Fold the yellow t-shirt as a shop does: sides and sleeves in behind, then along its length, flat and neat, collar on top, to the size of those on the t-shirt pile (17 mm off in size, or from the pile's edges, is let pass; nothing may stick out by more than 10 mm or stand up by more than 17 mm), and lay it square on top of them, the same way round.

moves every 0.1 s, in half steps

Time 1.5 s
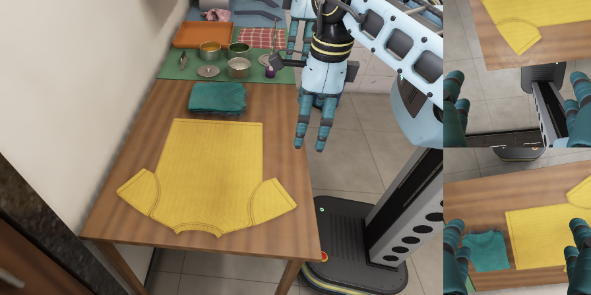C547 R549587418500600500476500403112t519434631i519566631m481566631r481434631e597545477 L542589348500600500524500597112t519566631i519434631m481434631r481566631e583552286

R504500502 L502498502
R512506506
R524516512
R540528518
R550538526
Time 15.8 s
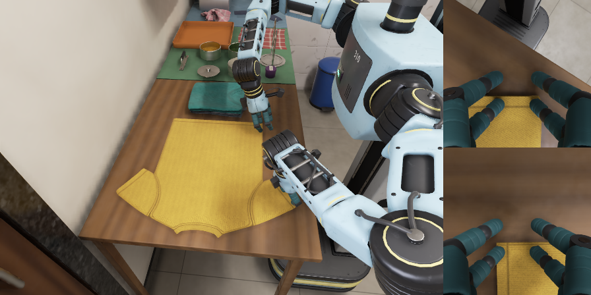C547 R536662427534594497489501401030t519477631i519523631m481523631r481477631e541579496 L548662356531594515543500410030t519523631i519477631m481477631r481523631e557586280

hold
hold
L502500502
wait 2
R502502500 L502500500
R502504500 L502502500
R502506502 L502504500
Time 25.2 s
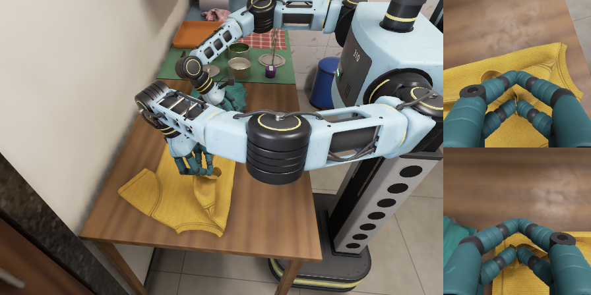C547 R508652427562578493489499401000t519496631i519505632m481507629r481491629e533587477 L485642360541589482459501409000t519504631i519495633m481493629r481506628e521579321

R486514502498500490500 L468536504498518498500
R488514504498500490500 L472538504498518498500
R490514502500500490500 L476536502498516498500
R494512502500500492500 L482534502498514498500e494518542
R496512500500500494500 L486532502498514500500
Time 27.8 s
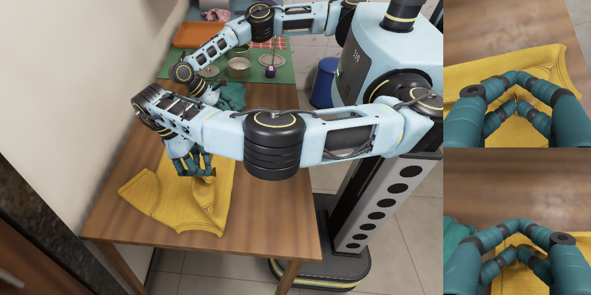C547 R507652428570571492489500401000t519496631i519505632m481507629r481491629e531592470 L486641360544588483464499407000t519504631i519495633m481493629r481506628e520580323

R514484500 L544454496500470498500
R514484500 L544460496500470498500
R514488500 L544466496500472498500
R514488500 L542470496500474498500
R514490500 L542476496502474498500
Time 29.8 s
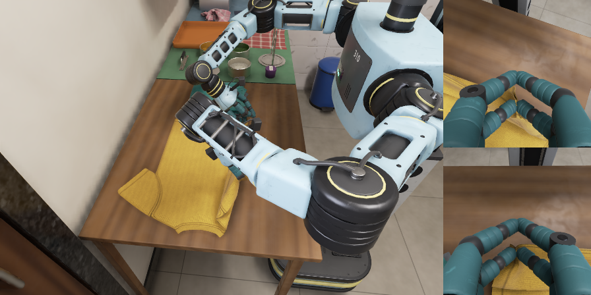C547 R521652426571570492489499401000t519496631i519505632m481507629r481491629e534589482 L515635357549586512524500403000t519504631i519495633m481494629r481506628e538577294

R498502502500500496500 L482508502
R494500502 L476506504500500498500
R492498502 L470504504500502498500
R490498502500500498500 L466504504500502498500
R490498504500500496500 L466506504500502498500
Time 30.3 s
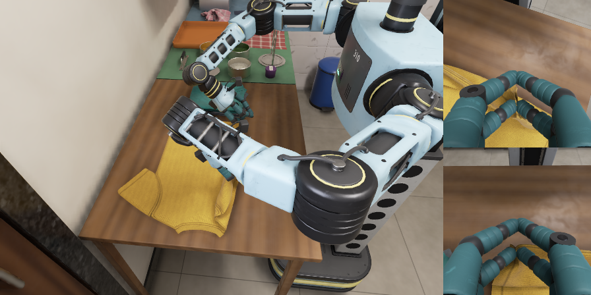C547 R519652426572569492489500401000t519496631i519505632m481507629r481491629e533590480 L508637358552585513524500403000t519504631i519495633m481494629r481506628e535578297

R492498502 L466508504
R492500502498500496500 L466512504500500498500e476502530
R494500502 L468516504e478500530
R494502502500500498500e496500484 L470520504500500498500
R494502502500500498500 L470522504502500498500
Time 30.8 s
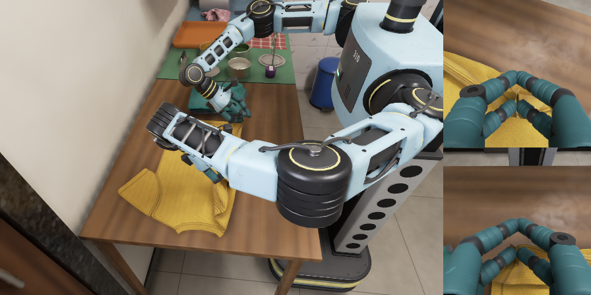C547 R517652426574567492489499401000t519496631i519505632m481507629r481491629e533591477 L501640358554583513523500403000t519504631i519495633m481494629r481506628e530578303

R494504502500500498500 L472526504
R494504502 L472528504
R494504502500500498500 L472530504500500498500
R494504502 L470530504
R494506502500500498500 L470530504
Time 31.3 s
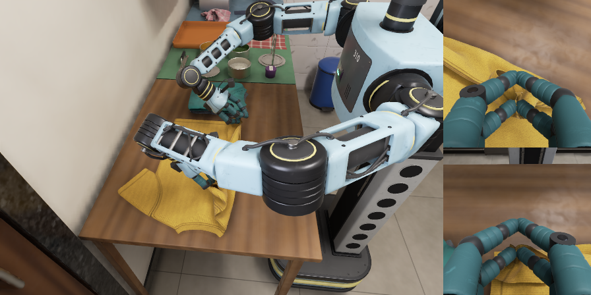C547 R515653427575565491489499401000t519496631i519505632m481507629r481491629e532592474 L494647359556582513523500403000t519504631i519495633m481494629r481506628e526582310

R494506502500500498500 L470528504500498500500
R494506502500500498500 L474526504
R496504502 L480522504500500500500
R498502502 L486516504
R498500502500500500500 L490510502
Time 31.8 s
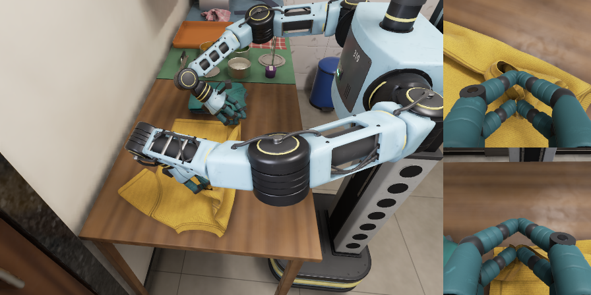C547 R513654427576564491489500401000t519496631i519505632m481507629r481491629e532594472 L488652360556582514523500403000t519504631i519495633m481494629r481506628e523586316

R500500502 L496506502
hold
hold
L502498500
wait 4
Rt500525483i500460467m500468477r500532478
Rt500515491i500473481m500479488r500521488
Rt500497498i500497495m500499499r500503499
Rt500487500i500512498m500511502r500491502
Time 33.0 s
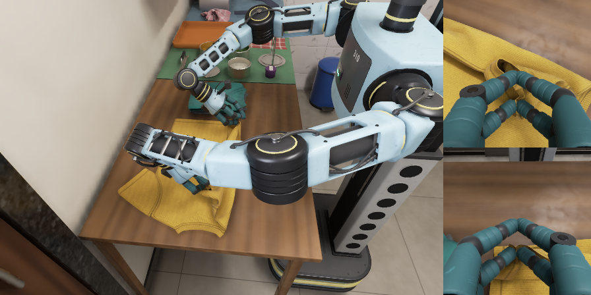C547 R513654427576564492489500401000t519495631i519505632m481507629r481491629e532594471 L488652360556582514523500403000t519504631i519495633m481494629r481506628e522587317

Rt500487500i500513499m500512502r500490502
Rt500490501m500513502r500488502
Rm500506501r500495501
Rm500502501
Rm500499500
hold
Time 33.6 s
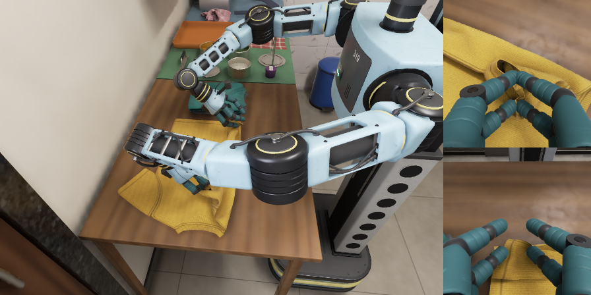C547 R513654427576564492489500401019t519482631i519518631m481519631r481481631e532594471 L488652360556582514523500403000t519504631i519495633m481494629r481506628e522587317

R500498502
R498498502
R494498502
R488498504500500502500
R484498504500500506500
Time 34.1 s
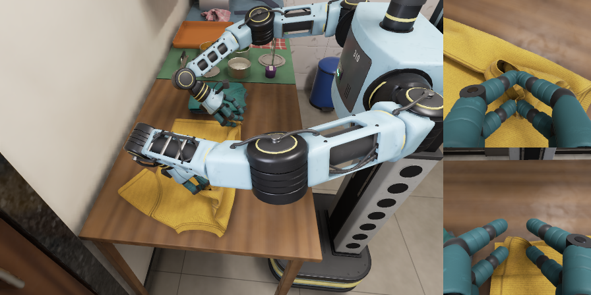C547 R511654427576565491489500401020t519482631i519518631m481518631r481482631e532594470 L488652360556582513523500403000t519504631i519495633m481494629r481506628e522587317

R478498506500500510500
R474498506502500514500
R472498506502500518500
R470496508502500522500
R468492508502500526500
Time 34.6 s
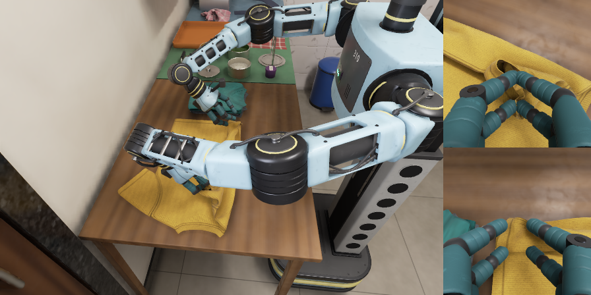C547 R504654428568573492489499401020t519482631i519518631m481518631r481482631e531592469 L488652360556582514523500403000t519504631i519495633m481494629r481506628e522587317

R468490508502500528500
R470486506504500530500
R470482506504500532500e502462520
R474476504504500534500e506456526
R478470504502500534500e508452530
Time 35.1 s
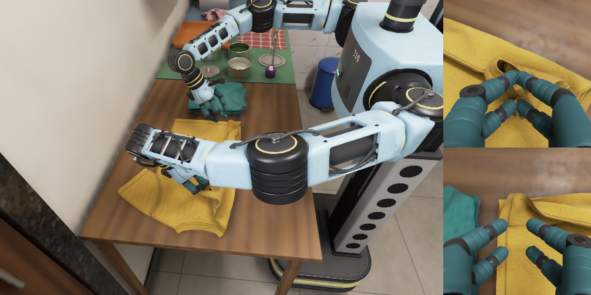C547 R497651429549587495489500401020t519482631i519518631m481518631r481482631e532585473 L488652360556582514523500403000t519504631i519495633m481494629r481506628e522587317

R486464502502500534500
R490460504504500534500
R494458502504500532500
R498458502502500528500
R500466500502500522500
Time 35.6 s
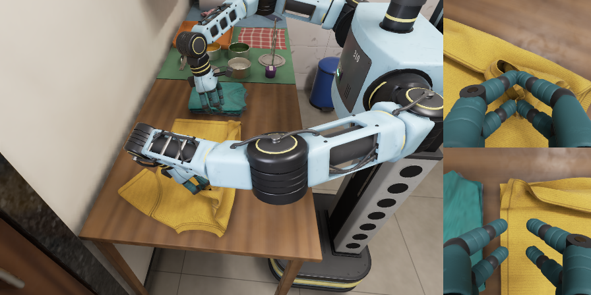C547 R494643430526596497490500401020t519482631i519518631m481518631r481482631e535575482 L488652360556582514523500403000t519504631i519495633m481494629r481506628e522587317

R502476500502500516500
R504486502
R502494502500500504500
R502498502
hold
hold
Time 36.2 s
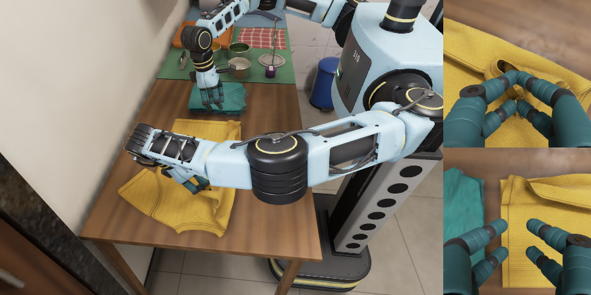C547 R494640430521598497490500401020t519482631i519518631m481518631r481482631e536572484 L488652360556582513523500403000t519504631i519495633m481494629r481506628e522587317

Lt500475483i500540467m500530478r500470479
Lt500489492i500524483m500517490r500484490
Lt500512499i500494496m500492500r500509500
L500500502t500523500i500475498m500477502r500524502
L498498502t500523501i500474500m500474502r500527503
L496498502500500502500t500517501i500478501r500521502
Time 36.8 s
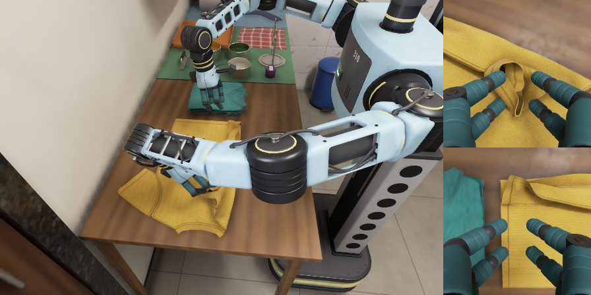C547 R494640430521598497490500401020t519482631i519518631m481518631r481482631e536572484 L487652360556582514524500403033t519526631i519476631m481474631r481526631e522587317

L494494502500502504500m500491501r500509501
L492492502498504506500
L490490502498508510500
L490488502498510512500
L492484502498512514500
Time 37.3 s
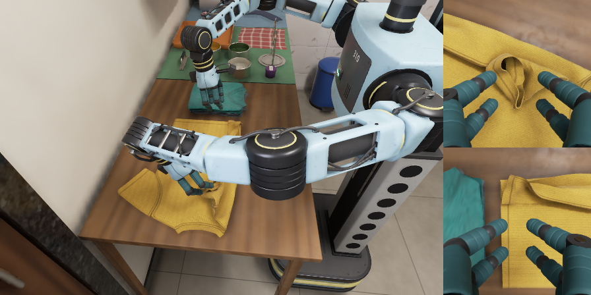C547 R494640430521598497490500401020t519482631i519518631m481518631r481482631e536572484 L485651360551585510519500402044t519530631i519470631m481469631r481531631e522586318

L494480502496514518500
L498474504496518522500
L502470502496520526500
L510464502498522528500e518458470
L518462502498524532500
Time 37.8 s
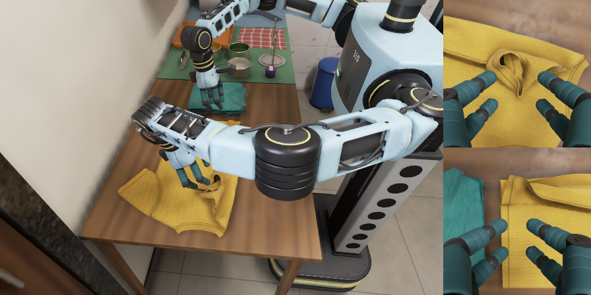C547 R494640430521598497490500401020t519482631i519518631m481518631r481482631e536572484 L484645360536593502504500400044t519530631i519470631m481469631r481531631e524579314

L526460500500524534500
L530460500502522532500
L528466500502518526500
L522476502502514520500
L514486502
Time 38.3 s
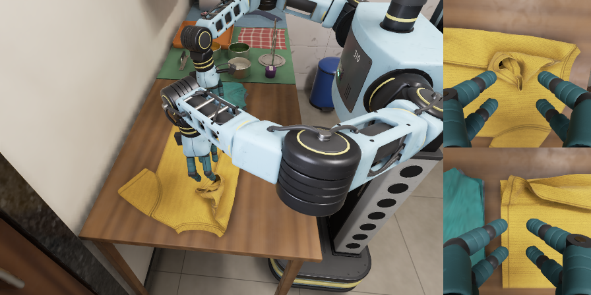C547 R494640430521598497490500401020t519482631i519518631m481518631r481482631e536572484 L489638360515599499490500401044t519530631i519470631m481469631r481531631e530573304

L508492502500504504500
hold
hold
hold
R506500500498492500500t500493500i500507500m500507500r500494500 L502500500500508500500t500506500i500494500m500495500r500505500
R508500500498486502500t500481500i500519500m500518500r500482500 L502502502502514502500t500518500i500482500m500483500r500517500
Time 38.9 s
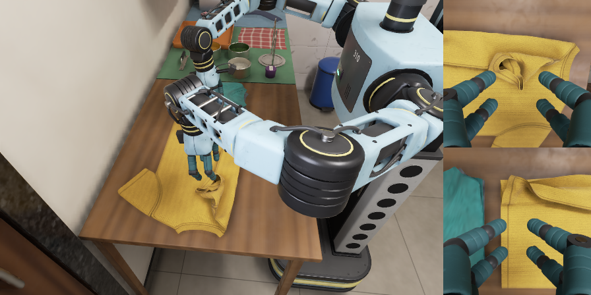C547 R494640430521598498492499400025t519479631i519521631m481521631r481479631e536572484 L489638360514599498487500401049t519533631i519467631m481467631r481533631e531572303

R512502500498478502500t500479500i500521500m500521500r500479500 L502504502502522502500t500521500i500479500m500479500r500521500
R514502500498474504500 L502504502502526502500r500517500
R516504500498472504500 L502504502502528502500
R516504500496468504500 L502504502502532502500
R516504500496466504500e502498504 L502506502502534502500
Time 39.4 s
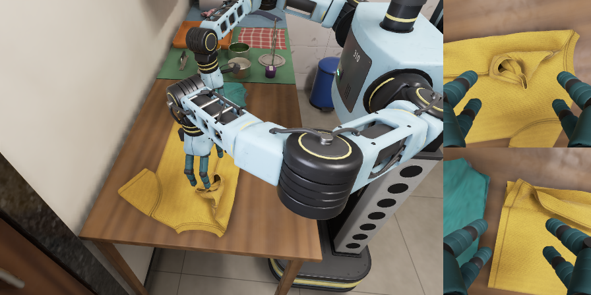C547 R497641430518598500513497401063t519460631i519539631m481539631r481461631e537572486 L489639360512599497466501406087t519552631i519449631m481448631r481552631e531573303

R518504500496462504500e502496504 L504506502502536502500
R518504500496460504500 L504506504504540502500
R520506500496460504500 L502506504504542504500
R522506500496458504500 L502506504504544504500e498498504
R522506500496456506500 L502506502502544504500
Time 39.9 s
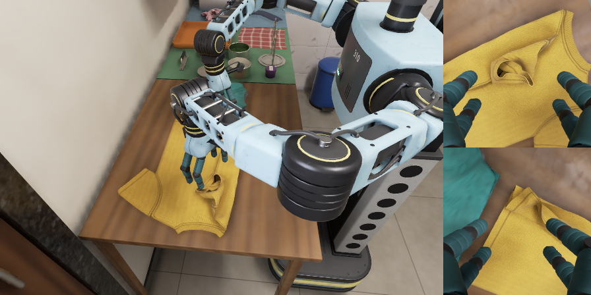C547 R500643430515599502543495410063t519460631i519539631m481540631r481460631e538572488 L489641361509600496439503421087t519552631i519448631m481448631r481552631e531574303

R522506500496454506500 L502506502502544502500
R522506500496454506500 L504506502504546502500
R522508500496454504500e504498508 L504508504504546504500
R522508500496454504500 L504508504504546504500
R522506500496454504500 L502508504504546504500
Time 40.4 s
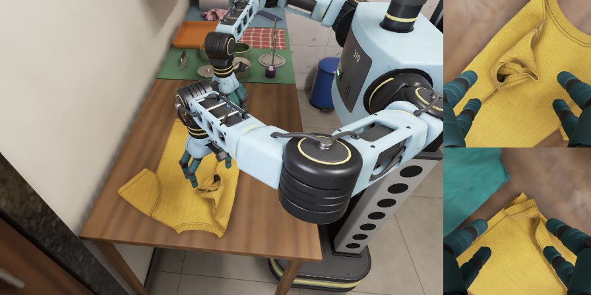C547 R504645429510599503571495430063t519460631i519539631m481540631r481460631e539572490 L489643361506600496415503447087t519552631i519448631m481448631r481552631e531575303

R522506500496454506500 L502506502504546502500
R522506500496456506500 L502506502504544502500
R522506500496458506500 L502506502502542504500
R522506500496460504500 L502506502502540504500
R520504500496460504500 L502506502502540504500
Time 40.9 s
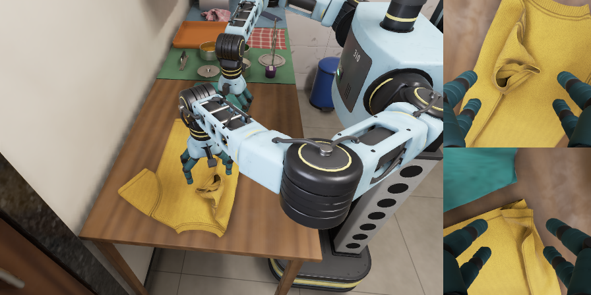C547 R509646429505600502590497457063t519460631i519539631m481540631r481460631e541573494 L489644362502600497403502477087t519552631i519448631m481448631r481552631e532576302

R518504500496462504500 L504506502504538502500
R516504500496466504500e506498508 L502506502504536502500e500500500
R516504500498468504500 L502504502502532502500
R514504502498472504500 L502504502502528502500
R512504502498474502500 L504504502502526502500
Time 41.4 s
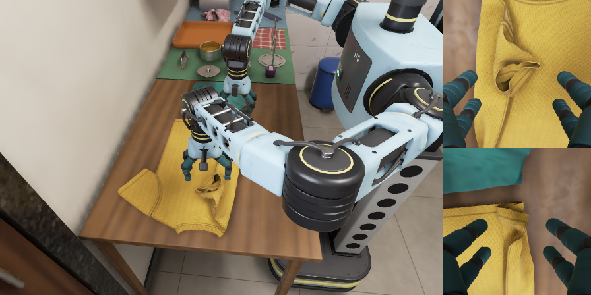C547 R512647429501600501598499481063t519460631i519539631m481540631r481460631e542573496 L489646362501600499400501503087t519552631i519448631m481448631r481552631e532577301

R512504500498478502500 L502502502502522502500
L502500502
hold
R504498500500498500500 L502500502500502500500
hold
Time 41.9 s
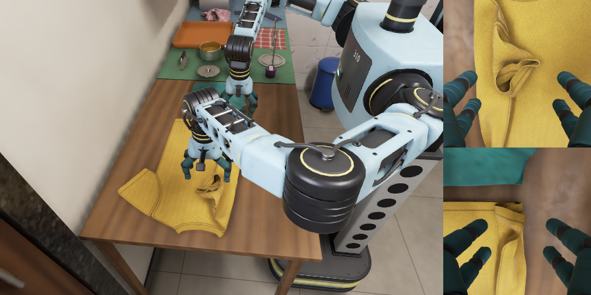C547 R513648429500600500599500489063t519460631i519539631m481540631r481460631e543573497 L489646362500600500401500511087t519552631i519448631m481448631r481552631e532577301

hold
hold
R504500500 B501500500
R510500500 B504500500
R516500500 B507500500
R520500500 L500500500 B509500500
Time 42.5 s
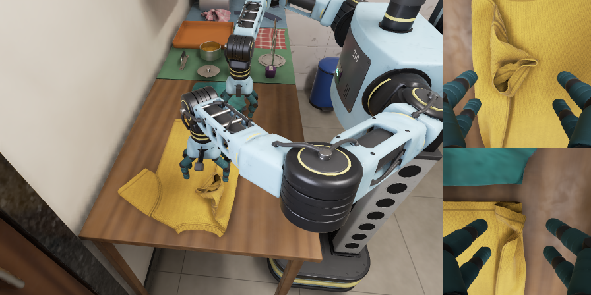C547 R513647429500600500599500490063t519460631i519539631m481540631r481460631e541573497 L488646363500600500401500511087t519552631i519448631m481448631r481552631e531577301

R526500498 B511500500
R532498498 B513500500
R536498498 B514500500
R538500498 B515500500
R538500496 B515500500
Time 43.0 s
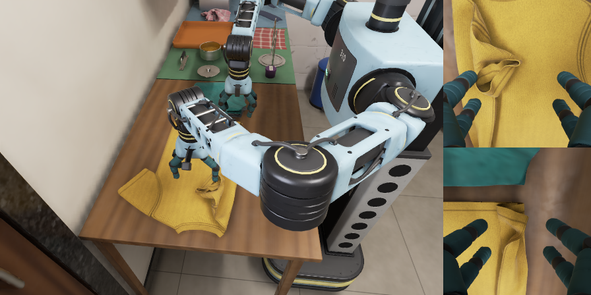C547 R512647429500600500599500489063t519460631i519539631m481540631r481460631e535573499 L481646363500600500401500511087t519552631i519448631m481448631r481552631e524577302

R538500496 B514500499
R536500496e502492500 B513500499
R534498498 B512500500
R530498498 B511500500
R522498498 B509500500
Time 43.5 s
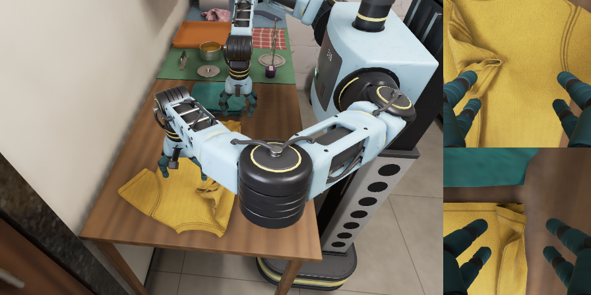C547 R512647429500600500599500489063t519460631i519539631m481540631r481460631e529572501 L474646364500600500401500511087t519552631i519448631m481448631r481552631e517577302

R518500498 B506500500
hold
hold
hold
hold
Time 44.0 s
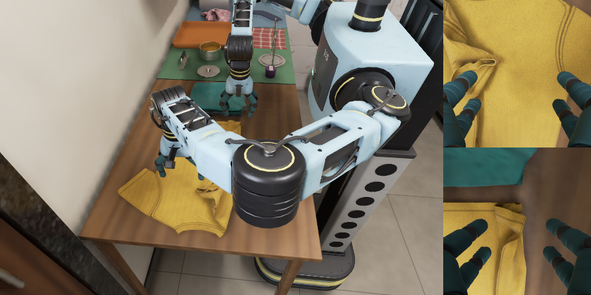C547 R513647429500600500599500489063t519460631i519539631m481540631r481460631e528572501 L472646364500600500401500511087t519552631i519448631m481448631r481552631e515577303

hold
R500508498 L502500500500496500500t500494500i500506500m500505500r500495500
R502518496 L502500500500492500500t500488500i500512500m500511500r500489500
R502530494 L504500500500490500500t500488500i500512500m500511500r500489500
R502542492498500502500 L504500498500488500500t500488500i500512500m500511500r500489500
